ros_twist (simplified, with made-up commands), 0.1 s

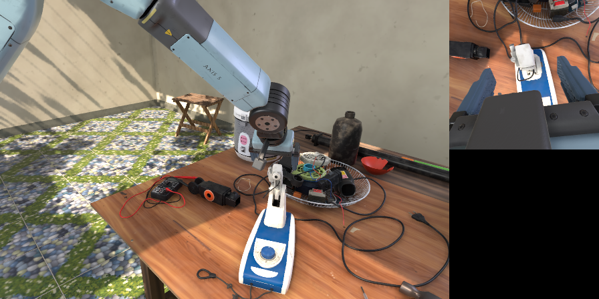R 888 -233 240, 51 24 -82, 47 -88 3, 94. Camera 292 -642 589, 64 65 -40, 72 -70 1

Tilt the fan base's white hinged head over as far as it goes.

twist: {linear: {x: 0.000, y: 0.000, z: 0.000}, angular: {x: 0.00, y: 0.00, z: 0.00}}
gripper: {position: 0.094}
